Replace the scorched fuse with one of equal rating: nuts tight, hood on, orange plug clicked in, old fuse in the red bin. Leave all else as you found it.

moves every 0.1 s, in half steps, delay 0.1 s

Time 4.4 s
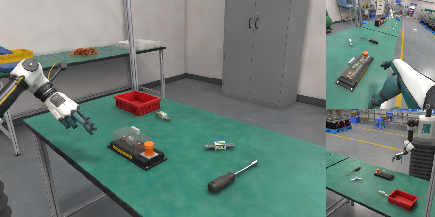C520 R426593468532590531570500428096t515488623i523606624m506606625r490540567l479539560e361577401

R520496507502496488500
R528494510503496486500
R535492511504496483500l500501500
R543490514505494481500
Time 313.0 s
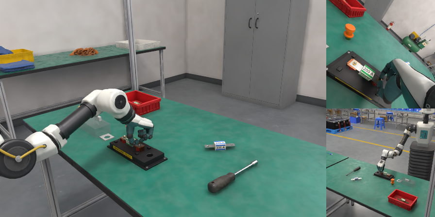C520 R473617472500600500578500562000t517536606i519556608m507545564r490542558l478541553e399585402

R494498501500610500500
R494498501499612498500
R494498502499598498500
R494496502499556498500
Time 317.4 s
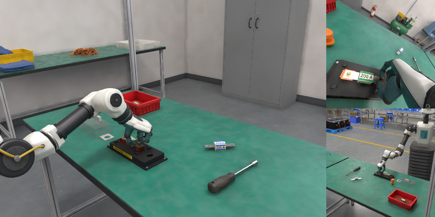C520 R472617472492599507587503549003t518534606i521559608m506544563r490541557l478541551e396586405

R501494502509402492500i499502500m500500504r500500502l500500502
R501494502508410494500m500499506r500500504l500499503
R499494503508412494500t500505501i498495500m500500511r500499509l501498508
R499494503508416494500i498495500
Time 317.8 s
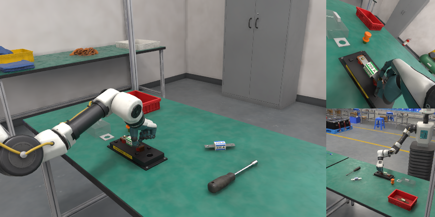C520 R473618473493600507533496594002t518534606i521560608m506543568r490541560l478541553e407581396

R501494502508418494500t500499500i499495500
R498494501507434495500t500503497i500497497m500500501r500501500
R498494501504468498500t500508494i501492494m500500497r500500497l500500498
R497496497498508501500t501511494i502491493
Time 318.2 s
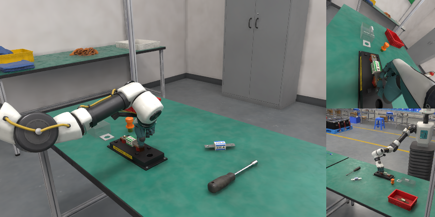C520 R473617474493599508482491598000t518536606i519557608m506543574r490541566l479539559e415569404

R496496495495548504500t500509496i501493496m500500497r500500497l501500497
R496496495496572506500t500508496i501494496m500500497r500500497
R494496496496584506500t501509495i502492496m500500497r500500497l501501498
R495496498494588507500t502510494i502491494m500500497r500500497l500500498
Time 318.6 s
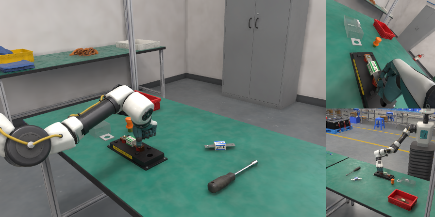C520 R473617473492599508519494598000t517537606i518557607m507544570r490540562l480539556e412575398

R495496498492592508500t502511494i502489494m500500497r500500497l500500498
R493496499492596508500m500500497l500500498
R493496499493600505500m500500497r500501497l500501498
R494496501492606506500m500500497
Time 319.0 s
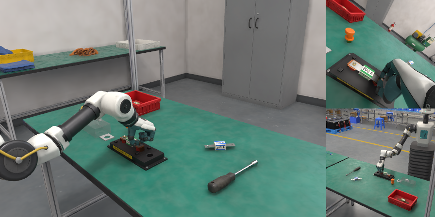C520 R473617472492599508578501563000t518537606i518557608m507544566r490540559l479540553e401584398

R494496501492608508500
R494496502492610508500m500501498r499501499l500501499
R494496502492602508500t501508496i502492496m500501499
R497494503495560504500t500502499i500498499m500500501r501500500
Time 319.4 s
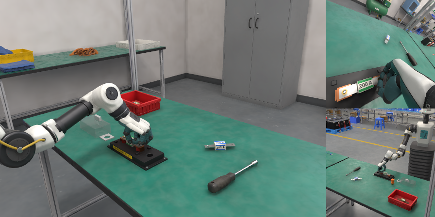C520 R472617472492599508599509488000t517537606i518557608m507544563r490541557l479541552e393584414

R499496503498510501500t500499500i500501500r501499501l500499501
R501496502503454497500t500497500i499503500
R500496500508412492500t501498500
R500496500509396490500
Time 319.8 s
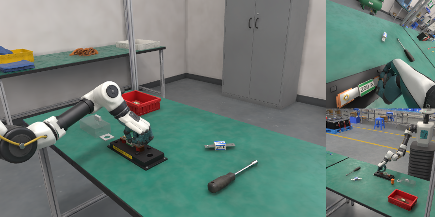C520 R472617472492599508600509496002t517535606i518559608m507544564r491541557l478540552e393583417

R500496500509392490500
R501494502509394492500m500499504r499499502l500500502
R501494502509398492500m500500506r499500504l501499504
R499494503509402492500m500500506r500499504l500499503
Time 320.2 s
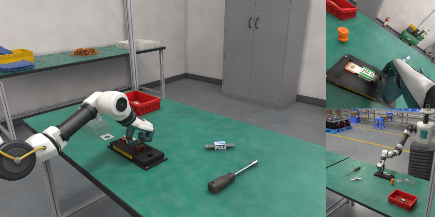C520 R472618472492599507572501569002t518534606i518560608m507543566r490540559l478540553e399585400

R499494503508410494500m500500505r500501504
R500492504508412494500t500505500i501495500m500500505r500500505l500500504
R499494503508416494500
R499494503508418494500t500499500i501495500
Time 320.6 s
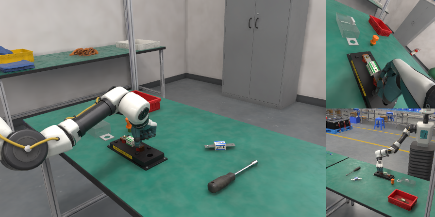C520 R473618473492599507514494599000t518535607i518558608m507543573r490540565l478539558e410577397

R498494501507442495500t500502498i500497498m499500500
R496494500504476498500t501507496i501493495m500500497r500500498l501500498
R495496498t501511494i502491493r500500497
Rt501512494i502490494m500500497r500500497l501500497
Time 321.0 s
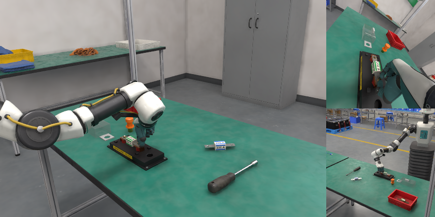C520 R473617474492599509480490597000t518536606i519556608m506544573r490540565l479539558e416568405

Rm500500497r500500497
R497496497496524502500t501512493i502489493m500500497r500500497l500500498
R497498497495558504500m500500497r500500497l500500498
R496496495493578505500m500500497r500500497l500500498
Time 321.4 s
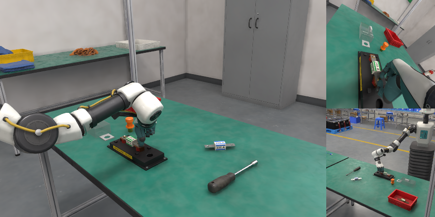C520 R473617473492599508493492599000t518536606i519557608m507544569r490540561l479540555e415570403

R494496496494584507500
R495496498494588507500m500500497r500501497l500501498
R493496499494592507500
R493496499494598507500
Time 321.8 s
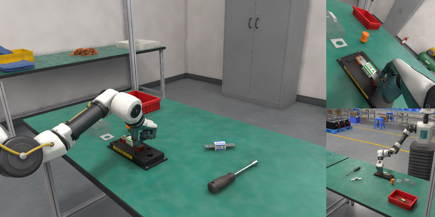C520 R473617472492599508553498585000t517537606i518557608m507544565r491540558l479540553e406581396

R494496501492602508500m500501498r499501499l500501498
R494496501492608508500
R494496501492610508500
R494496502491610508500t502512493r500502499
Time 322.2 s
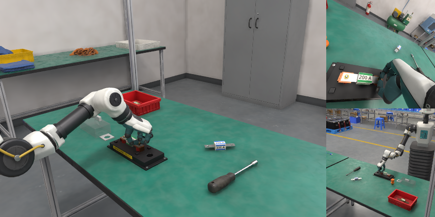C520 R472617472492599509597506524000t517537606i519557608m507545563r490541557l478541551e396586406

R495496504492594506500t501507496i501493496r500501500
R495496504496550502500t500501499i500499499r500499500
R499496503502498499500t500498500i500502500
R501496502505444496500t501497500i500503500
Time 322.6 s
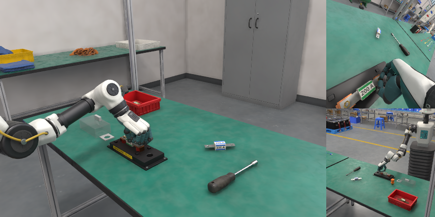C520 R472617472492599509596510473000t517536606i519557607m507545563r490541556l478541551e393581420

R500496500508406492500
R500494500509392490500t500499500
R501494502511392489500m500500501r500500501l500500501
R501494502511394491500i500501500m500499505r500498503l501498503
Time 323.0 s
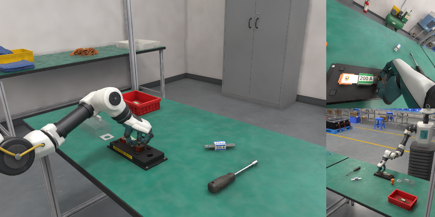C520 R472618472492599508592505540003t517534606i519560607m507545563r490541556l478541551e395586407

R501494502509400492500m500498507r500499505l500499504
R499494503509408492500m500499507l500499503
R499494503509410492500i500499501m500500507r500501507l500499505
R499492503510412493500t500504501i500496501l501499505
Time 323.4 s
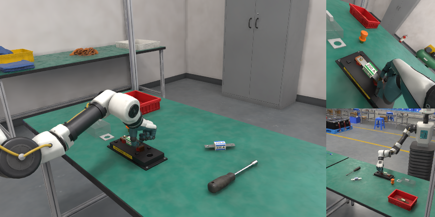C520 R472618473492599507541496591003t517534606i519560607m507543571r490540561l478540555e405582396

R499492503508416494500i500495500
R499494503507422495500t500502500i500494499
R498494501505450496500t501502497i501496497m500500499r500500499
R496494500504486498500t502507495i502492495m500500497r500500497l500500498
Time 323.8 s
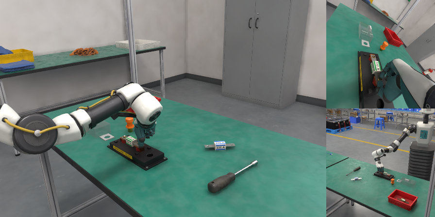C520 R473617473492599508484491598000t517536607i518557609m507543574r490540566l479539559e415570403

R496496495499530503500t502510494i502491494l501500497
R496496495493564505500t501511494m500500497r500500497
R494494496492580506500i502490494m500500497r500500497l501501497
R494494496494586507500t501512494i502489494m500500497r500500497
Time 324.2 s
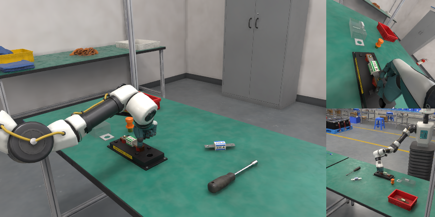C520 R473617473492599508512493599000t517536606i519557608m507543571r490540563l479539557e413574399

R493496499494588507500m500500497r500500497l500500498
R493496499494594507500t502512493i501488493m500500497r500500497l500500498
R493496499494600507500
R493496499492602508500m500500497r500501497l500501498
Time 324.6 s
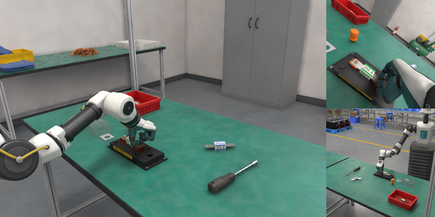C520 R473617472492599508572500570000t517537606i519557608m507543567r490540559l479540554e403584397

R492496501491606508500
R493496503491610508500
R493496503492612508500m500501498l500501499
R493494505493582505500t501506497i500495497m500500499
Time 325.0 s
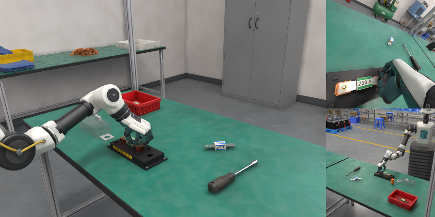C520 R472618472491599509600509498000t517536606i520557608m507543564r490541557l479541552e394585412

R495494504496538502500t501500500i500501500m500500501l500500501
R499496503503482497500t500498500i500502500l500499501
R501496502508430492500t501497500i500503500
R502496499509402492500
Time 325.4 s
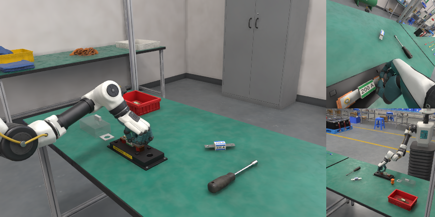C520 R472618472491599509599510487001t517535606i520558608m507544565r490541557l478541552e393582419

R502494499511392489500
R500494500511394489500i500501500m500500501r500500501l501500501
R499494503509396490500i499501500m500499505r500499502l500500502
R500494504509402492500m500500506r500499506l501498503
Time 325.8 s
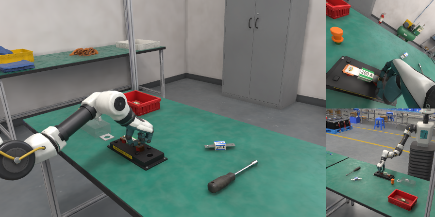C520 R472618472492599508579502562003t517533606i519560608m507544566r490541557l478540553e398586401

R500494504510408493500m500500506r500499504l500499505
R499492503510412493500t500505500i500495500m499501505r500500506l501499505
R498492501509416492500l500500504
R500492500509416492500t500499500i500495500
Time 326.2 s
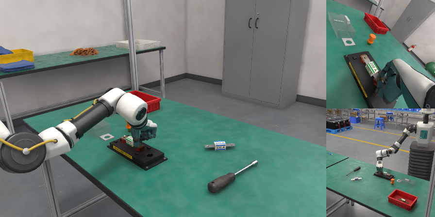C520 R473618473492599508521494598001t517535607i518559608m506543573r491540564l479539558e409579396

R499494503508428494500t500501498i500497498
R498494501506460498500t501506496i502493495m500500497r499501498l500501498
R496494500502488499500t501510494i502490493r500500497l501500497
Rt501508496i501493496m500500497r500500497l501501497
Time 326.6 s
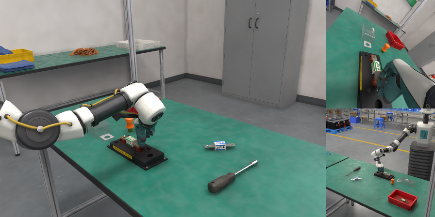C520 R473617474492599510481489597000t518536606i519556607m506544572r490540564l478539559e416568405

Rt501509496i501492496m500500497r500500497l501501497
R495496498498510501500t501511494i502490494m500500497r500500497
R496496495495540504500m500500497r500500497l500500498
R496496495493568505500t502512493i503488493m500500497r500500497l500500498
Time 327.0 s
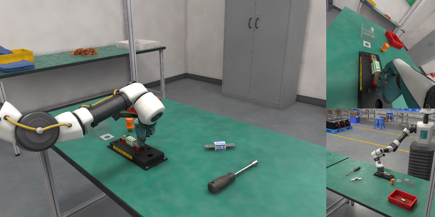C520 R473617473492599509487490599000t517536606i519557608m506544568r490540560l479540555e416569404

R494496496494582507500m500500497l500500498
R494496496494586507500m500500497r500501498l500501498
R493496499492588508500
R493496499492596508500i502488493m500501498r499501499l500501498
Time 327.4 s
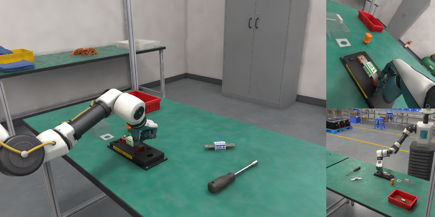C520 R473617472492599509546496589000t518537606i518557608m506544565r490541558l479541553e408580395

R493496499492600508500
R492496501492602508500r500501499
R492498501491608508500
R493496503491610508500
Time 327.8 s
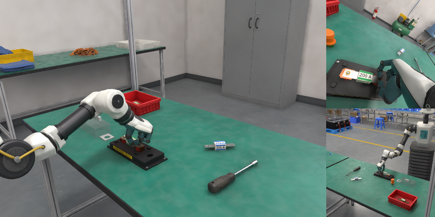C520 R472617472491599509594505534000t516536606i527554607m506545563r490542557l478541551e397586403

R493496503491608508500t504511494i494492495r500501499
R494496502493574505500t502505498i496496498
R496496502498528501500t500499500i502500500r500499500
R497498499503470497500t500497500i506501499r500499501
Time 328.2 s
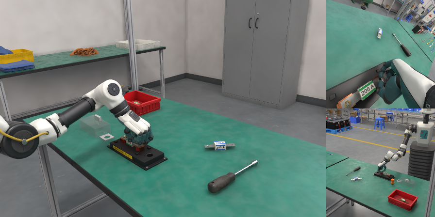C520 R472617472491599509595511472000t516536606i523555608m506545563r490543556l478541551e393581420

R500498500508422492500i504502500
R501496497509398490500i502503500m500500501l500500501
R502494499511392489500i499503501m500499503r500499502
R501494502511394489500t501500500i495503501m500499506r500498503l501497503
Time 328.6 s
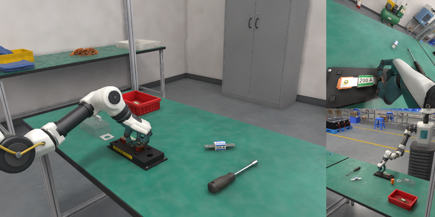C520 R472618472490599508595507530003t516534606i528558607m506545564r490542557l478541551e395585409

R499492503511396489500i493502501m500500506r500499506l501498505
R499492503511402491500t501500500i494501500m500500506r500500504l500499503
R499494503511408491500t501500500i496500500m500500505r500499503l500500502
R500494504511412491500t501505500i498495500r500500504l500500504
